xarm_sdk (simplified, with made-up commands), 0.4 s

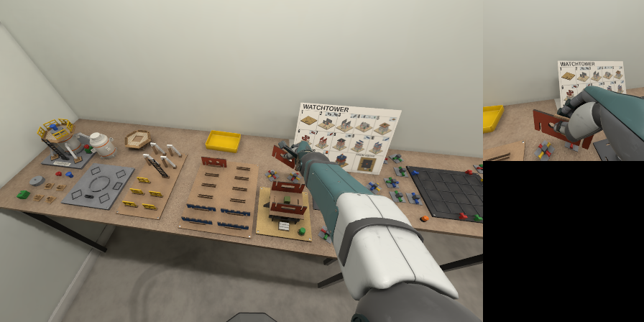R 104 723 203, -41 42 -81, 69 72 2, 0, tips 16 41 123, 24 53 125, 7 53 125. Base. Head 91 50. Camera -61 250 732, -1 64 -77, 100 1 0
arm.set_servo_cartesian([103.5, 722.6, 203.0, 178.4, -36.1, 137.3])
arm.set_gripper_position(0)
arm.move_thumb(15.6, 40.9, 123.3)
arm.move_index(24.1, 52.9, 124.8)
arm.move_middle(6.8, 53.1, 124.8)
base.move(0.0, 0.0, 0.0)
head.move(90.6, 50.1)

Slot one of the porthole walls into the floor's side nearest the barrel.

arm.set_servo_cartesian([103.8, 722.9, 202.7, 178.5, -36.1, 137.3])
arm.move_thumb(22.3, 82.0, 96.2)
arm.move_index(17.9, 31.2, 112.8)
arm.move_middle(3.7, 31.2, 111.0)
base.move(-125.8, 12.3, -11.6)
head.move(90.5, 50.1)
